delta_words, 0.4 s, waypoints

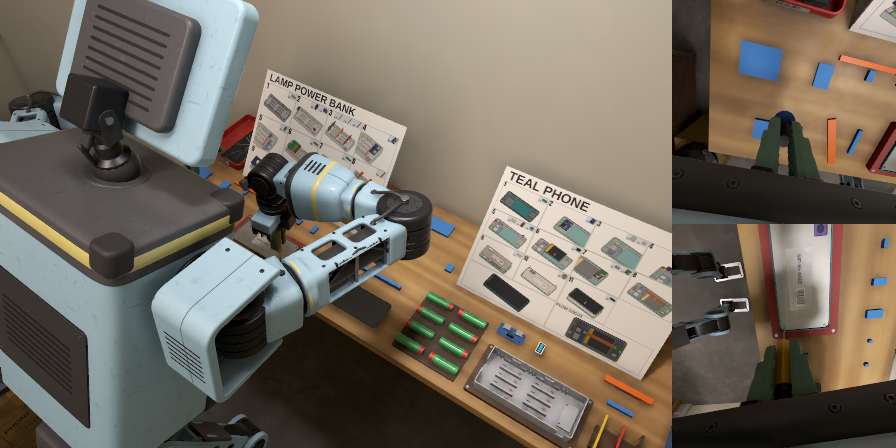R -143 975 819, -1 100 0, 47 0 88, 13. L -388 987 1085, 0 100 0, 81 0 -59, 10. Base. Camera 1075, -1 75 67, 100 1 0

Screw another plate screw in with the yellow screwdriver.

R up 1 tipaway 1 ccw 53 close 13 L right 0 tipaway 0 close 9 B500500500
